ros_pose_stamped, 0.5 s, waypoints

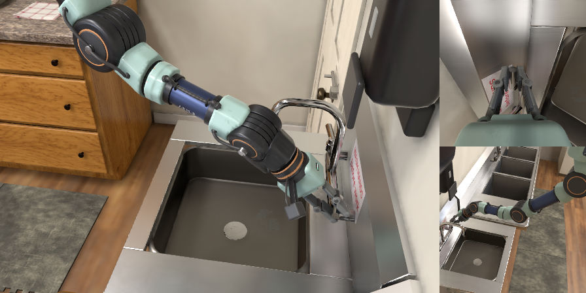R 643 -157 1005, 70 0 -71, -71 -2 -70, 15. Base. Camera 511 -698 1572, -13 77 -63, 99 17 0
pose: {position: {x: 0.6432, y: -0.1574, z: 1.0045}, orientation: {x: -0.659, y: 0.648, z: -0.271, w: 0.268}}
gripper: {position: 0.0153}
base: {forward: 0.0000, left: 0.0000, turn_left: 0.000}

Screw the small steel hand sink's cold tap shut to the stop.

pose: {position: {x: 0.6468, y: -0.1581, z: 1.0041}, orientation: {x: -0.665, y: 0.642, z: -0.274, w: 0.265}}
gripper: {position: 0.0424}
base: {forward: -0.0005, left: -0.0001, turn_left: 0.000}
